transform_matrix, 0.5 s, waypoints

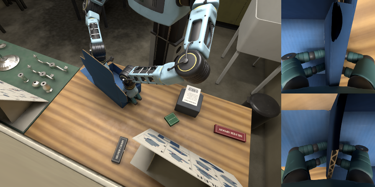R 369 -114 -3, 8 0 -100, -2 100 0, 0, tips 19 -6 107, 19 6 107, -19 7 107, -19 -6 108. L 364 122 1, 0 0 -100, -2 100 0, 10, tips 19 15 106, 19 -11 102, -19 -12 102, -19 14 103. Base. Camera 662 478 776, -40 -37 -84, -69 73 0
right matrix: -0.996 -0.020 0.085 0.369 -0.020 1.000 0.001 -0.114 -0.085 -0.001 -0.996 -0.003; gripper: 0.000; thumb: 0.019 -0.006 0.107; index: 0.019 0.006 0.107; middle: -0.019 0.007 0.107; ring: -0.019 -0.006 0.108
left matrix: -1.000 -0.022 0.004 0.364 -0.022 1.000 0.000 0.122 -0.004 0.000 -1.000 0.001; gripper: 0.010; thumb: 0.019 0.015 0.106; index: 0.019 -0.011 0.102; middle: -0.019 -0.012 0.102; ring: -0.019 0.014 0.103
base: 0.000 0.000 0.000

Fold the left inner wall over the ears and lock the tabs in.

right matrix: -0.996 -0.019 0.086 0.370 -0.019 1.000 0.001 -0.114 -0.086 0.000 -0.996 -0.004; thumb: 0.019 0.002 0.101; index: 0.019 -0.008 0.096; middle: -0.019 -0.007 0.095; ring: -0.019 0.008 0.095
left matrix: -1.000 -0.017 0.002 0.364 -0.017 1.000 0.009 0.125 -0.003 0.009 -1.000 0.003; gripper: 0.001; thumb: 0.019 0.010 0.104; index: 0.019 -0.006 0.101; middle: -0.019 -0.006 0.102; ring: -0.019 0.006 0.101
